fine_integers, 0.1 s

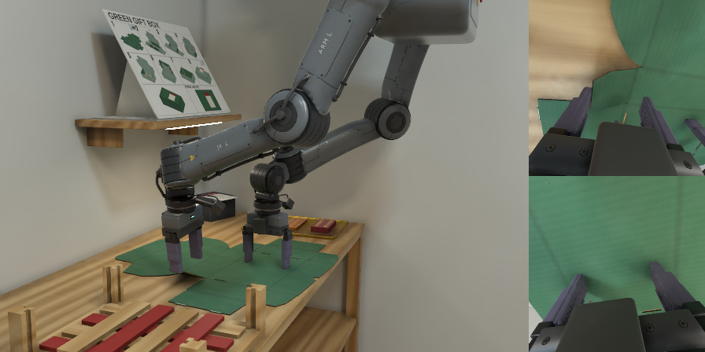R 361 -29 815, 0 0 -100, 100 -5 0, 94. L 482 154 851, -1 -13 -99, -4 -99 13, 71. Base. Camera -161 1187 1241, 40 -90 -16, -92 -40 1
36094,-2867,81482,22769,21605,-52,9395,48213,15427,85118,30121,-626,-90,7102,0,0,0

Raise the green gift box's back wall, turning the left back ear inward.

35987,-2851,80687,22679,21723,-19,9400,48092,14202,86806,29504,-615,-96,7000,9,-2,1
